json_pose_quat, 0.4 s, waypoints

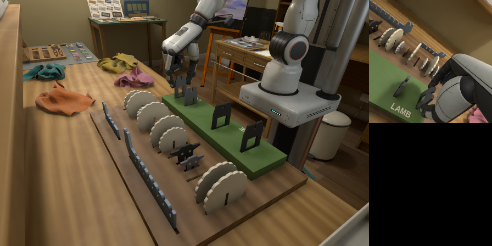R 519 -78 111, -1 1 -100, 100 0 -1, 25, tips 20 34 177, 21 97 178, 9 64 89, -15 61 80, -31 59 72. Camera 912 583 405, -45 -72 -52, -86 52 3
{"arm": {"position": [0.519, -0.078, 0.111], "rotation": [0.006, -0.708, -0.706, 0.000], "gripper": 0.025, "thumb": [0.020, 0.034, 0.177], "index": [0.021, 0.097, 0.178], "middle": [0.009, 0.064, 0.089], "ring": [-0.015, 0.061, 0.080], "little": [-0.031, 0.059, 0.072]}}

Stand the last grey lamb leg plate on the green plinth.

{"arm": {"position": [0.519, -0.079, 0.093], "rotation": [0.009, -0.709, -0.705, 0.000], "gripper": 0.010, "thumb": [0.022, 0.054, 0.172], "index": [0.023, 0.080, 0.173], "ring": [-0.014, 0.060, 0.079], "little": [-0.030, 0.059, 0.073]}}
